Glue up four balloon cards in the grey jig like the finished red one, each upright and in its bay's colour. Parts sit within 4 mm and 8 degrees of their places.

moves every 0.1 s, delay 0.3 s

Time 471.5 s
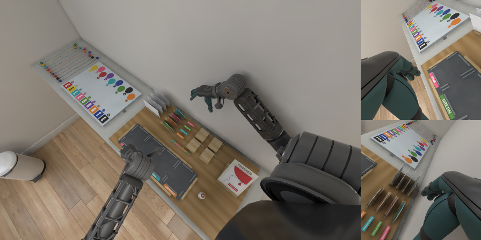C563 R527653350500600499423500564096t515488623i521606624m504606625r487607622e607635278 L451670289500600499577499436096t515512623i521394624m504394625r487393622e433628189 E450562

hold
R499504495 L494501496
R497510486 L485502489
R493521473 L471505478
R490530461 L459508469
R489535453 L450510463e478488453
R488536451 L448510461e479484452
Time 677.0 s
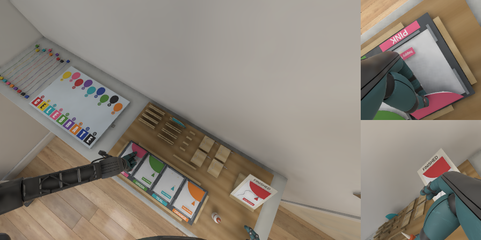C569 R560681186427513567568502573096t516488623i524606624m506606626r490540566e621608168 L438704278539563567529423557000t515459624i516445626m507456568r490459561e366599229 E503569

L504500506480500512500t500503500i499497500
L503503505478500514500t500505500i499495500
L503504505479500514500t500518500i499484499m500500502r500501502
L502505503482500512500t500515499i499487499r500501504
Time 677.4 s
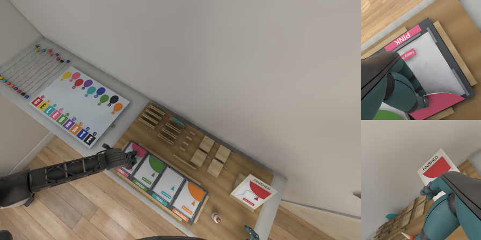C569 R560681186427513567568502573096t516488623i524606624m506606626r490540566e621608168 L438703279531577555536436568000t515461625i516444626m507456568r490459561e368601234 E503569

L501505501485500509500t500510499m500500502
L498503498490500506500i500498500m500500502
L496501494495500503500m500500502r500500501
L496496494m499500502r500500501
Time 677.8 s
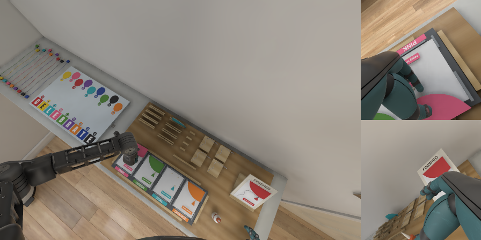C569 R560681186427513567568502573096t516488623i524606624m506606626r490540566e621608168 L438705280516593532545465582018t515476624i515430625m507456570r490460564e377607245 E503569

L498492497m499500502
L500493501t500499501m500500502
Lm500500502
hold
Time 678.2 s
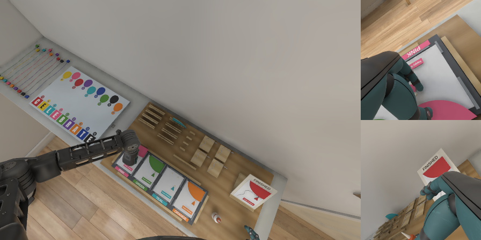C569 R560681186427513567568502573096t516488623i524606624m506606626r490540566e621608168 L437705278512596525547472584020t515477624i515429625m506457572r490460566e380609247 E503569

hold
L500496500
L500491500
L500488500
L500488500
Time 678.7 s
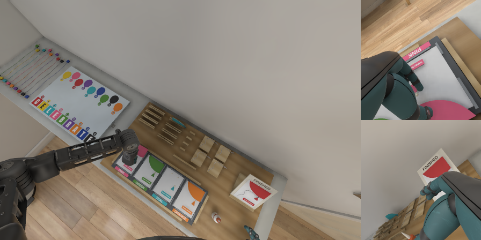C569 R560681186427513567568502573096t516488623i524606624m506606626r490540566e621608168 L437704278512596525546472584019t515476625i515429625m506457574r490460566e379608247 E503569

L500492500
L500496500
hold
hold
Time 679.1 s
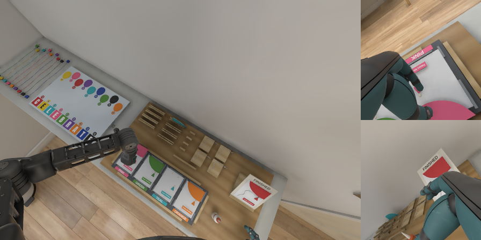C569 R560681186427513567568502573096t516488623i524606624m506606626r490540566e621608168 L437699278512596525546472584019t515476625i515429625m506457574r490460566e378606247 E503569

hold
Lt500504500i500495501
Lt500515502i499484502
Lt500526500i500477500
Lt500529498i500473497
Lt500521497
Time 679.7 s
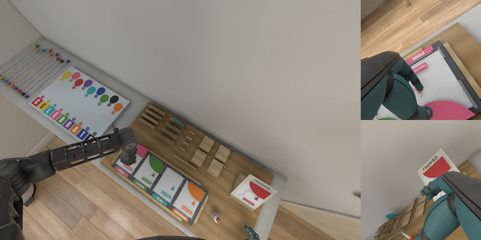C569 R560681186427513567568502573096t516488623i524606624m506606626r490540566e621608168 L437698278512596525546472584023t515479625i515425626m506457574r490460566e377606247 E503569

hold
hold
Li500499500
Lt500490501i500505501
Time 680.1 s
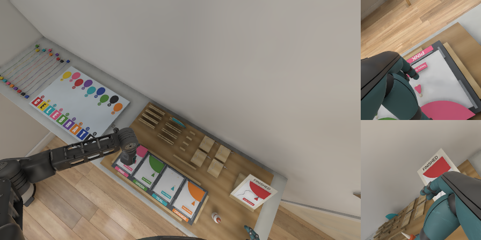C569 R560681186427513567568502573096t516488623i524606624m506606626r490540566e621608168 L437698278512596525546472584067t515509624i515397624m506457574r490460566e377606247 E503569

L501500501499501501500t500484501i500512502
L502500503497502502500t500485498i500512501
L503503506495503503500t500489492i500506499
L503506509494505504500i500502497
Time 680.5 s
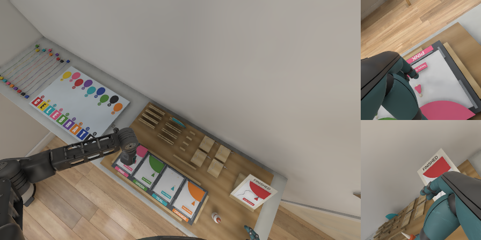C569 R560681186427513567568502573096t516488623i524606624m506606626r490540566e621608168 L437698278512596525547472584062t515506624i515400626m506457574r490460566e377606247 E503569

L504508509494506504500i500506489
L505509509493506504500t500496493i500506491
L504509509493505505500i500503492
L504509510493505505500t500498498i500501498
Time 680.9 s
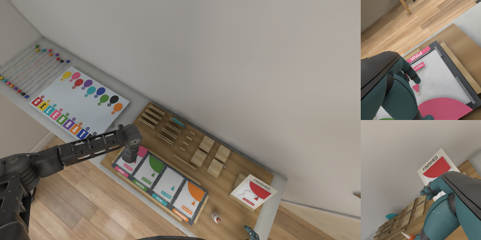C569 R560681186427513567568502573096t516488623i524606624m506606626r490540566e621608168 L438700280509598518552480583042t515491617i515411625m506457574r490460566e381608250 E503569

L504509508494505504500t500497499i500503499m500500498r500500499
L503508507494505504500t500500499i500502496m500499500r500500501
L502506506496504503500t500498499i500502500m500500499r500500499
L502504504497503502500t500498499m500500498r500500498
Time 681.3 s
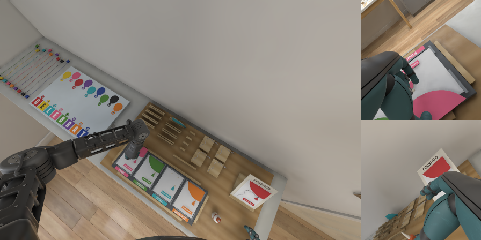C569 R560681186427513567568502573096t516488623i524606624m506606626r490540566e621608168 L440704283504600508559492580036t515488612i515417615m506457574r490460566e390612256 E503569

Lt500501500i500499499m500500501r500500501
Lr500500501
L500500501i500499497
Li500500499
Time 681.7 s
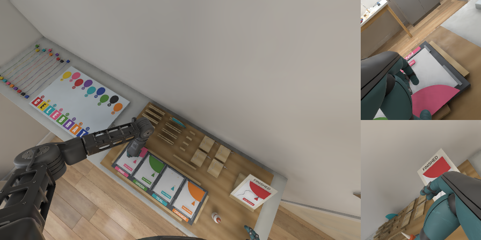C569 R560681186427513567568502573096t516488623i524606624m506606626r490540566e621608168 L441706285501600502564498577032t515485611i515420615m506456572r490460564e396614259 E503569

L500501500
L500506500499500501500
L500511500498500502500
L501511501
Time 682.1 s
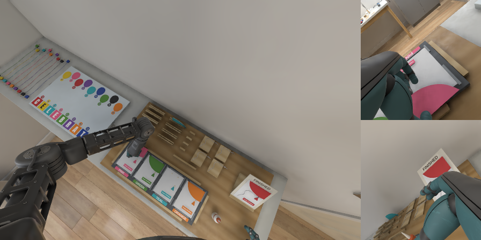C569 R560681186427513567568502573096t516488623i524606624m506606626r490540566e621608168 L441706286500600502564498577035t516487611i515419612m506456574r490460566e396614259 E503569

L500508501
L499505500
L500504500
L500502500
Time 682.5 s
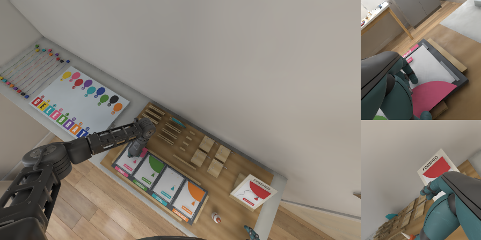C569 R560681186427513567568502573096t516488623i524606624m506606626r490540566e621608168 L441710286499600500564501577035t516487611i515419612m506456574r490460566e399616260 E503569

hold
hold
L500502500t501496495i501505496
L500504500
Lt501496496i501504497
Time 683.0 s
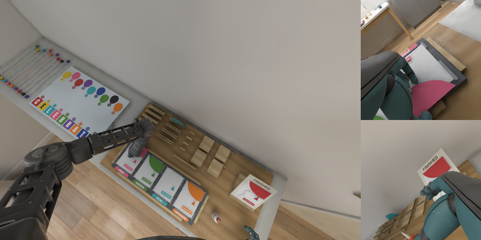C569 R560681186427513567568502573096t516488623i524606624m506606626r490540566e621608168 L441711286498600500564501577035t516487611i515419611m506456574r490460566e400616260 E503569

L501502500t499500500i500500501
L500502500t499498501i500503501m500500498r500500498
Li500503500m500500497r500500497
Lt500496499i500505499m500500497r500500497
Lm500500497r500500497
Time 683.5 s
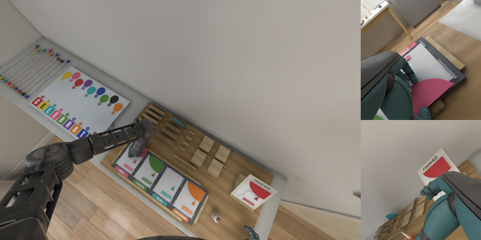C569 R560681186427513567568502573096t516488623i524606624m506606626r490540566e621608168 L441712286499600500564501577030t516484607i516422608m506456574r490460566e400617260 E503569

Lt501495499i501505499m500500497r500500497
Lm500500497r500500497
L500501499
L499496497500502500500m500500497r500499498
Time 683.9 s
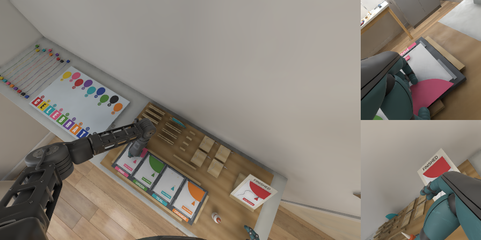C569 R560681186427513567568502573096t516488623i524606624m506606626r490540566e621608168 L441712286499600500564501577029t516483607i516423608m506456570r490459562e400617260 E503569

L496491494500503500500
L494491491500504499500
L493495491500504499500m500499498r499499499
L496499493
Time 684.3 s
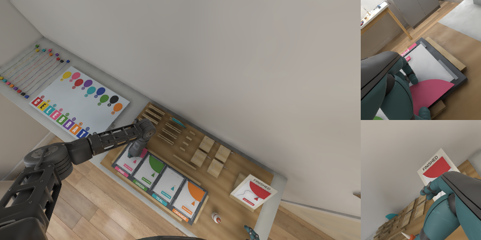C569 R560681186427513567568502573096t516488623i524606624m506606626r490540566e621608168 L440711285499600500565501576029t517483607i516423608m506456567r490459559e399617260 E503569

L499500497500502500500
hold
hold
L500504502503499502500
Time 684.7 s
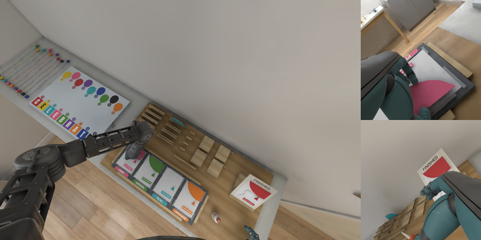C569 R560681186427513567568502573096t516488623i524606624m506606626r490540566e621608168 L438709282500600500568500573029t517483607i516423608m506455564r489458557e395615258 E503569

L500508503506499504500
L500509502505499504500
L500506500503500503500
hold
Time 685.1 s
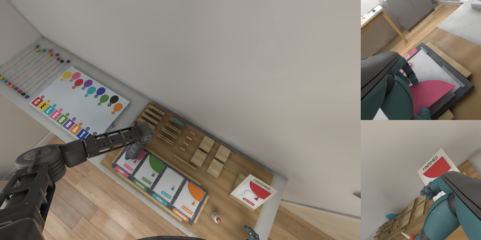C569 R560681186427513567568502573096t516488623i524606624m506606626r490540566e621608168 L438710283498600503568499573029t517483607i516423608m506455564r489458557e395615258 E503569

hold
L499502499t500497500i500504499
L498502498t500499500i500501500
L498501498t500501500i500499500
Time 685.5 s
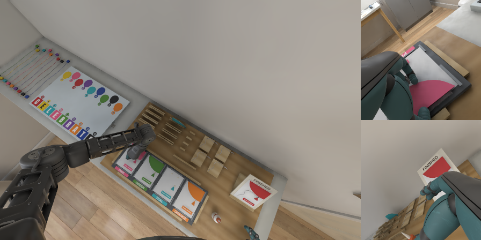C569 R560681186427513567568502573096t516488623i524606624m506606626r490540566e621608168 L438712283495600507568498573029t516483607i516423608m506455564r489458557e397616258 E503569

L499500498t500503502i500497503
L499499498t499505505i499495507
L500498499
L499499499t499504503i499495504
L499500498t500503502i500494503
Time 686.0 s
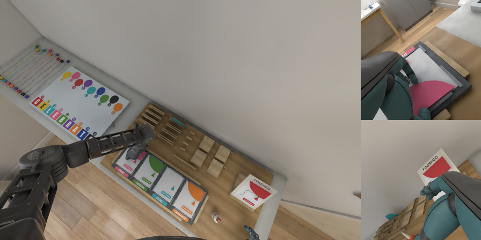C569 R560681186427513567568502573096t516488623i524606624m506606626r490540566e621608168 L438711283494600507568498573031t516484608i516422609m506455564r489458557e397616258 E503569

L499495498t500501500i500494502
L500489499i499495502
L500490500t500500501i500499499m500500502r500501501
Lt500500501i500502498m500501505r500501505
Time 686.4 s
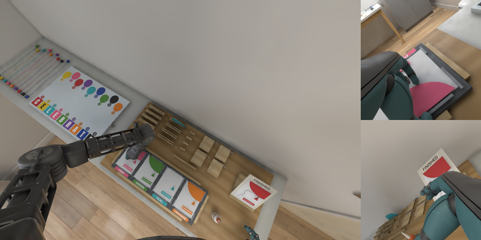C569 R560681186427513567568502573096t516488623i524606624m506606626r490540566e621608168 L438710283494600507568499573038t515489612i516418614m506455564r489458557e396616258 E503569

Li500503498m500500506r500501505
Lm500500505r501501505
Lm500501505r501501504
L500497500
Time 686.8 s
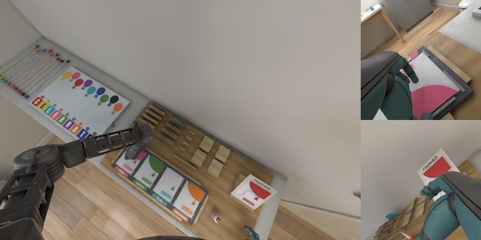C569 R560681186427513567568502573096t516488623i524606624m506606626r490540566e621608168 L438707283494600507568499573038t515489613i515416614m506456568r489459561e395614258 E503569

L500493500
L499489500
L499489500r500500501
L500493500
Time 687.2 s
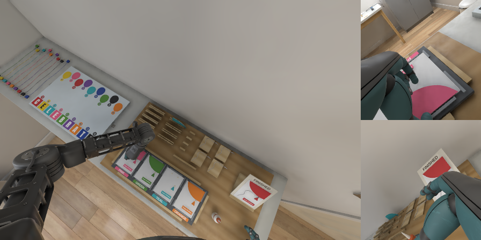C569 R560681186427513567568502573096t516488623i524606624m506606626r490540566e621608168 L438706283494600507568499573037t515489613i515418613m506457574r490460565e394614258 E503569

hold
hold
hold
Lt500502502i499497504
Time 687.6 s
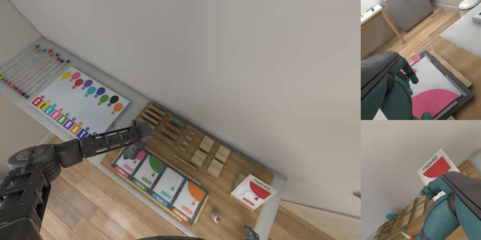C569 R560681186427513567568502573096t516488623i524606624m506606626r490540566e621608168 L438703283494600507568499573037t515489613i515418613m506457574r490460566e393613258 E503569

Lt501508508i499490509
Lt501516511i500482510
Lt499518507i501483505
Lt500514502i501492502
Lt500506500i501496500
Lt500503500
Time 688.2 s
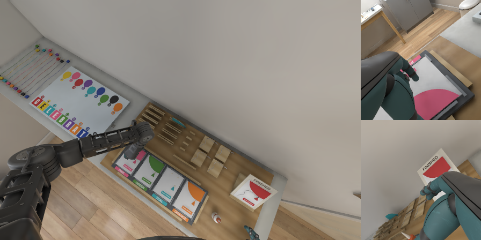C569 R560681186427513567568502573096t516488623i524606624m506606626r490540566e621608168 L438703283494600507568499573058t516502623i514401624m506457574r490460566e393613258 E503569

hold
hold
hold
hold
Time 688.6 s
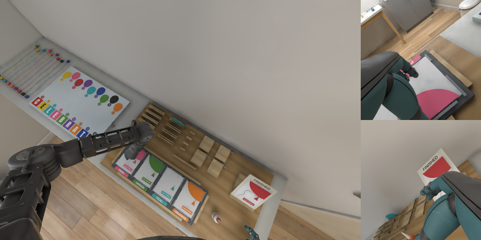C569 R560681186427513567568502573096t516488623i524606624m506606626r490540566e621608168 L438703283494600507568499573072t515512623i516395624m506457574r490460566e393613258 E503569

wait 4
L504496503500494499500t500488502i500514502
L509492506500486499500t500485502i500518502
L517491512500474499500t500487501i500515501
L523493517500465499500i500511500
L526494520500460499500i500511500
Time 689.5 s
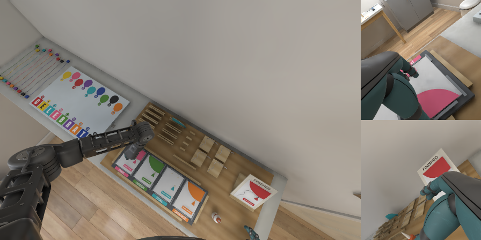C569 R560681186427513567568502573096t516488623i524606624m506606626r490540566e621608168 L439702283495600507564498577061t515506624i516403625m506457574r490460566e393613258 E503569

L526495520500460499500t499497498i499511499
L526495519500460499500t499491500i499511500
L526495519500460498500t500489500i500512500
L525495519500460498500t500489500i500505500
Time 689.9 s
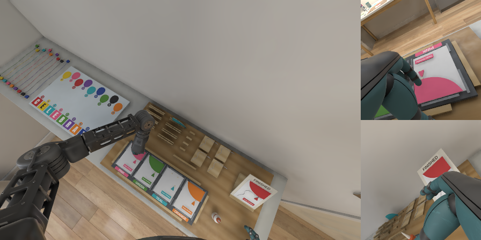C569 R560681186427513567568502573096t516488623i524606624m506606626r490540566e621608168 L447699289493600504528498596044t515496625i516418626m506457574r490460566e398615260 E503569

L524496520500459498500t500490500i500505500
L525496519500459499500t500490500
L525495519501460499500t501500500e499504495
L525495519501460499500t501495499i501507498m500500499r500500498e496503493
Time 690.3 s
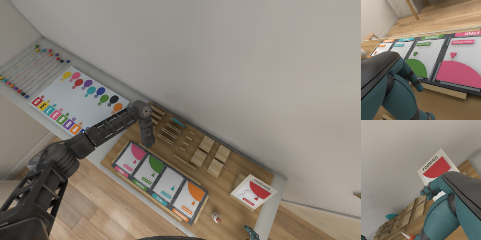C569 R560681186427513567568502573096t516488623i524606624m506606626r490540566e621608168 L457697296494600500472498596026t515485625i515431626m506457574r490460566e402618260 E503569

L524495520501460499500t500498499i500502499m500500501r499500500
L524496519501459499500t500493499i500504499m500500499r500500499
L525496518501459499500t500494499i500504499m500500497r500500497
L524496518502460500500
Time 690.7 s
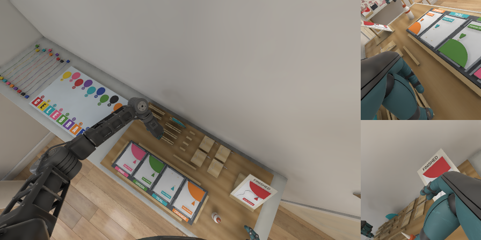C569 R560681186427513567568502573096t516488623i524606624m506606626r490540566e621608168 L468696304495600497424498565018t515478624i515435625m506457574r490460566e403620258 E503569

L524495519502460500500t500502501i500497501m500500502r500500502
L525495518502460500500t499502501i499494501m500500502
L525495518502459500500i499495501m500500502
L526495517502459500500m500499501
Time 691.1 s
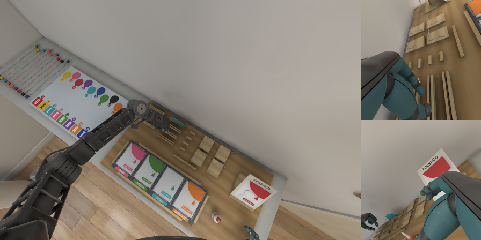C569 R560681186427513567568502573096t516488623i524606624m506606626r490540566e621608168 L478694312497600496401498513008t516471623i516440624m506457571r490460563e402624253 E503569

L525496517502460500500
L524497517502462500500
L522500515502465500500
L517505511501474500500
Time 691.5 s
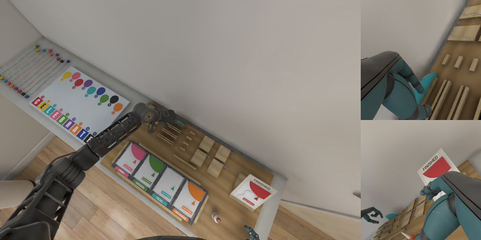C569 R560681186427513567568502573096t516488623i524606624m506606626r490540566e621608168 L488692319499600497410497457013t515473624i515434625m506457574r490460566e404628249 E503569

L510509506501483501500
L504507504
hold
hold
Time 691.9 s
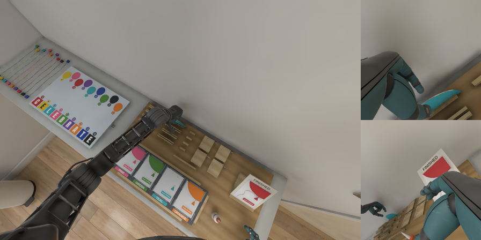C569 R560681186427513567568502573096t516488623i524606624m506606626r490540566e621608168 L497692325501600498439499421013t515473624i515434625m506456574r490460566e416635245 E503569

L500500499500500500500
hold
L500502500t500495500i500504500
L500509500
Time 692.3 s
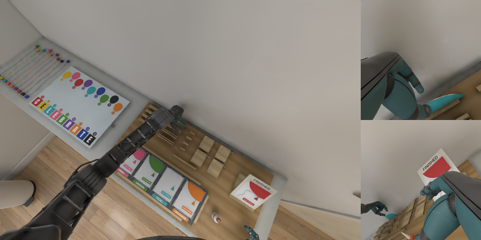C569 R560681186427513567568502573096t516488623i524606624m506606626r490540566e621608168 L498694326500600498444499417013t515473624i515434625m506456574r490460566e419636245 E503569

L500516500t500495500i500504500
L501517499t500496500i500504500
L501512500t500496500i500504500
L500506500t500496500i500505500
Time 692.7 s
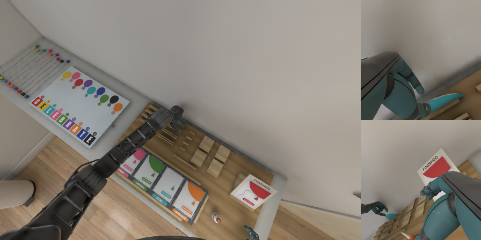C569 R560681186427513567568502573096t516488623i524606624m506606626r490540566e621608168 L498695326500600498445499417008t515469624i515437625m506456574r490460566e419636245 E503569

Lt500496500i500505500
Lt500496500i501505500
Lt500496500i501505500
Lt500496500i501505500
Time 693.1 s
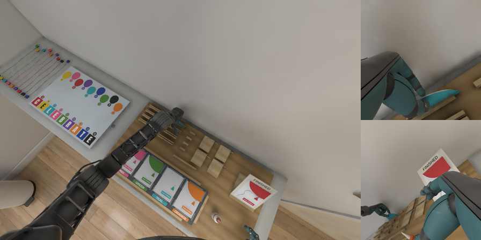C569 R560681186427513567568502573096t516488623i524606624m506606626r490540566e621608168 L498700326500600498445499417000t515464624i516442626m506456574r490460566e421637244 E503569

Lt500499499i500503499
Lt500496498i500505498m500500498r500500498
Lm500500497r500500497
Lt501494499i501505499m500500497r500500497
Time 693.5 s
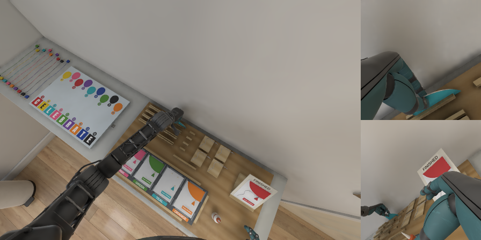C569 R560681186427513567568502573096t516488623i524606624m506606626r490540566e621608168 L498700326500600498445499417000t515461625i517446626m506456574r490460566e421636244 E503569

Lm500500497r500500497
hold
hold
L500490498500502501500m500500499r500499499
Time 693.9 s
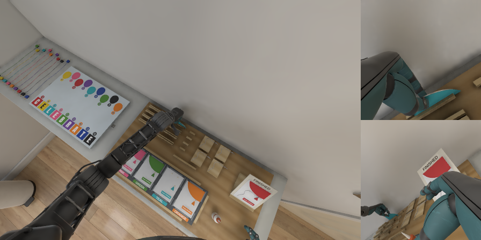C569 R560681186427513567568502573096t516488623i524606624m506606626r490540566e621608168 L498700326500600498445499417000t515461624i516447626m506456571r490460563e421637244 E503569

L500480494500506502500
L500477484499517506500
L499484472498530510500
L499491465497537512500
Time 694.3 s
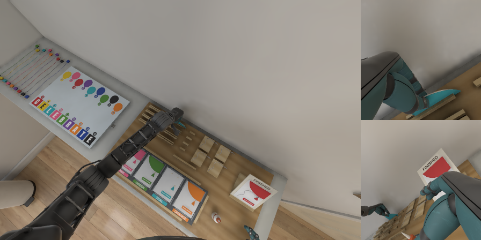C569 R560681186427513567568502573096t516488623i524606624m506606626r490540566e621608168 L498699326499600498444498417000t515461625i517447626m506456569r490459561e420636244 E503569

L499497463497539512500
L499501462496539513500
L499502462496540513500
L499502462496540513500
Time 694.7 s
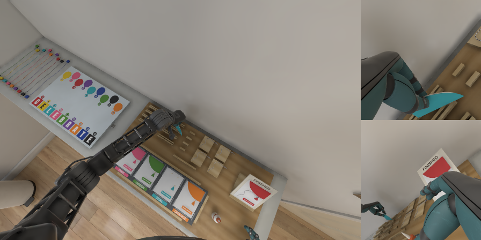C569 R560681186427513567568502573096t516488623i524606624m506606626r490540566e621608168 L497692316487599499420489442000t515461625i517447626m506456569r490459561e413632248 E503569

L499501461497540512500
L499502460498539512500
L498502460499539512500
L498502460501539511500
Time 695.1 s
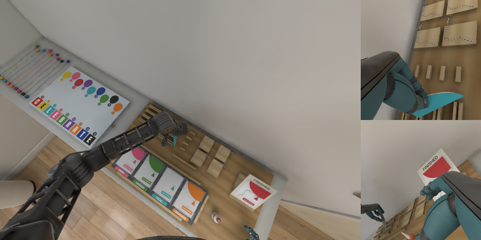C569 R560681186427513567568502573096t516488623i524606624m506606626r490540566e621608168 L496692301471595507404472493000t515461625i517447626m506456569r490459561e410628254 E503569

L497502459504539510500
L496502459507539508500
L495502459509539506500
L494502460511539504500
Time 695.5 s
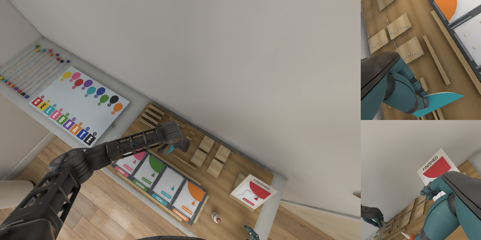C569 R560681186427513567568502573096t516488623i524606624m506606626r490540566e621608168 L495693286464590525421457543000t515461625i517447626m506456569r490459561e411625257 E503569

L494502460512538503500
L494502460512538503500
L493502460512538503500
L493503461512539503500
